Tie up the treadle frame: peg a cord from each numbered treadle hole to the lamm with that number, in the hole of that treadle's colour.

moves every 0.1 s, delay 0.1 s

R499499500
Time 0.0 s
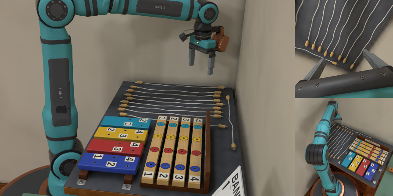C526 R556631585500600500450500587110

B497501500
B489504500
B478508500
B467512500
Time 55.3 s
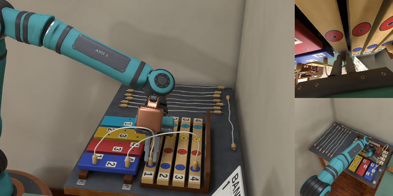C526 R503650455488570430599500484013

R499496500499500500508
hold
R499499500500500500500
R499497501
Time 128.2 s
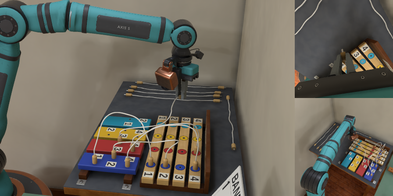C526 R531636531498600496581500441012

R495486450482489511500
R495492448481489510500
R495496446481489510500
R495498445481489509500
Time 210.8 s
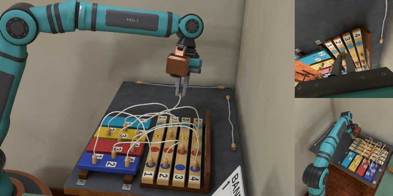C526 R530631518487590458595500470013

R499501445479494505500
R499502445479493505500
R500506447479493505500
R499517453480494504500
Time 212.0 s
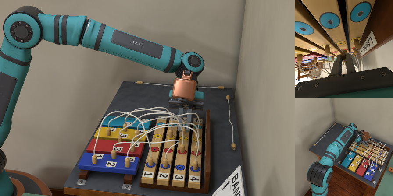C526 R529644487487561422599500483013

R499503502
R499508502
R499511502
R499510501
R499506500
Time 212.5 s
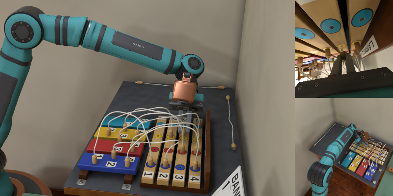C526 R529647487486561422599500483013

R499503499
R499502500
R499503502
R500503503
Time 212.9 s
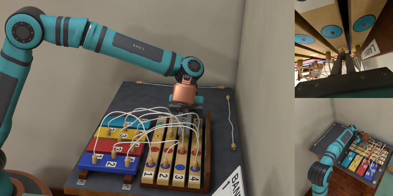C526 R529648487487561422599500483013

R500503503
R499501504
R499501506
R500500507
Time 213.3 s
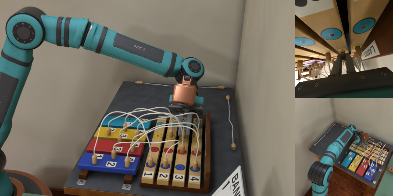C526 R530649487487560421599500483013

R500500509
R500500509
R500501508
hold
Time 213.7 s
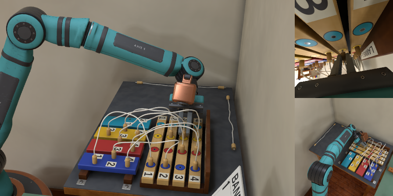C526 R530648490487560421599500483013

R499501502
hold
hold
R499500503
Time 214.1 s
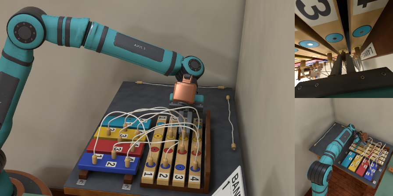C526 R530649490487561422599500483013

R499500506
R499500505
R499501501
R498503499
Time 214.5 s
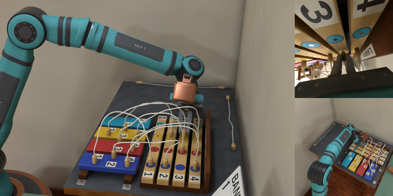C526 R530649491487561422599500483013

R498507499
R498510499
R498511499501500500500
R499511499
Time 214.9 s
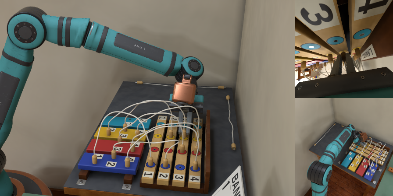C526 R530650491487560421599499484013

hold
hold
R498501500
R498496500
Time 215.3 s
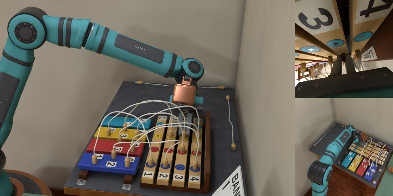C526 R530650491487560421599500483013

R498495500
hold
hold
R498495501499500500510
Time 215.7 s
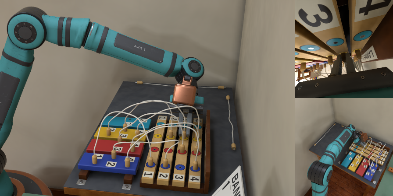C526 R530650491487562423599500484013

R498495501499500500508
hold
hold
R500497501
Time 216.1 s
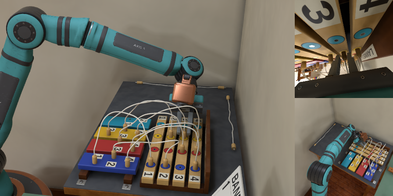C526 R530649491487562422599500484021

R500488506501498499500
R500477514502496499500
R497467527505491498500
R493465539508487498500
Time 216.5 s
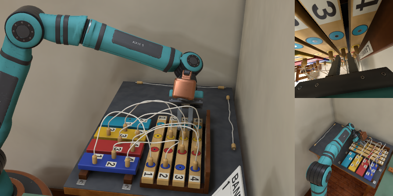C526 R530644495491564423599499488021

R489471547510483497500
R486480550511481497500
R485488552512480498500
R484493554512480499500
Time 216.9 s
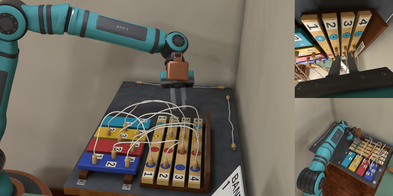C526 R526635513510573432599496510021

R484497554512480499500
R484499555512480500500
R485499554513481500500
R485499554512481501500
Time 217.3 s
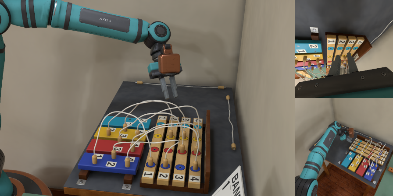C526 R522635530523581445595494531021

R484499554512480502500
R484499554512480503500
R484499554512480504500
R485499554512480504500
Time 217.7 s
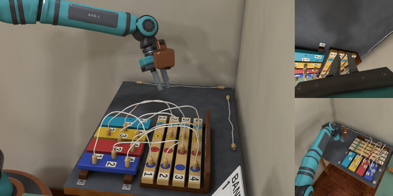C526 R516635551532589467584490554021

R484500553511480505500
R484500553511480505500
R484500553510480506500
R484499553510480506500
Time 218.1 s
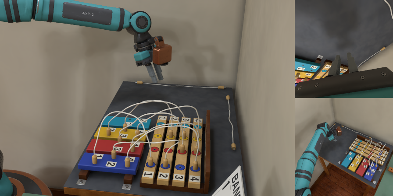C526 R512635568533593484571487569021

R485499552510480507500
R484500552509480508500
R485500552509480508500
R485501552508480508500
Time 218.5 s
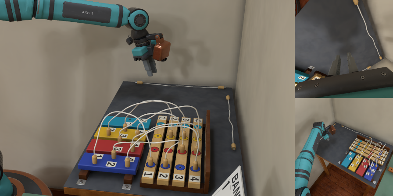C526 R506635587527596502553484583021

R485503551508480509500
R485506550507480510500
R485511548507480510500
R487516543506481509500
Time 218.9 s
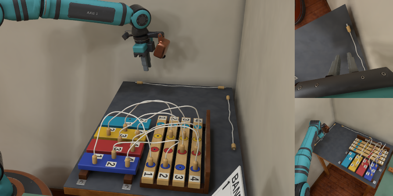C526 R501637607512598517531480593021

R490522533505484508500
R493522522503488506500
R496516511502493504500
R498507504
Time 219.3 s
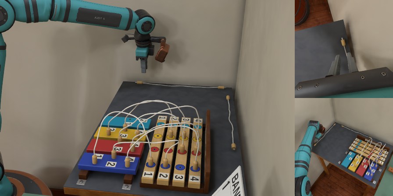C526 R498645617501598522516478596021

hold
hold
hold
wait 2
R499499499
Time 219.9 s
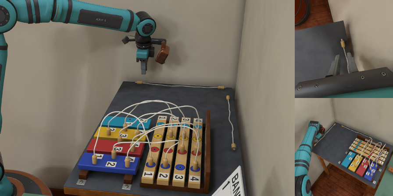C526 R498645617500597523516478596021

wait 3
R496507502500499501500
R493516504501499503500
R490524507501498504500
R489527508501499504500
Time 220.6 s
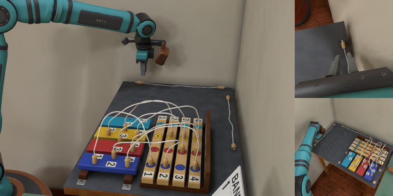C526 R497649618498597523516477596021

R491525507500499504500
R493522506
R496517504
R498512503
